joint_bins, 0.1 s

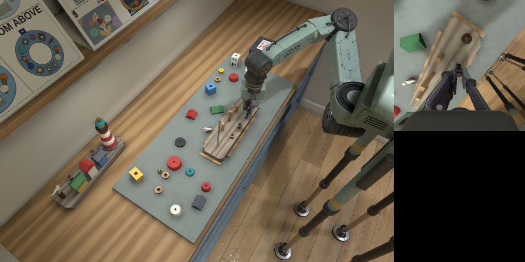R joints 68 107 -78 136 110 -86 129, 545 17 90, 0 0 -100, -86 -51 0, 9. Torso joints 619. Base. Camera 320 730 977, 32 -48 -82, -84 -54 -1

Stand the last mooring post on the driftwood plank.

128 128 128 128 128 128 128 0 128 128 128 128
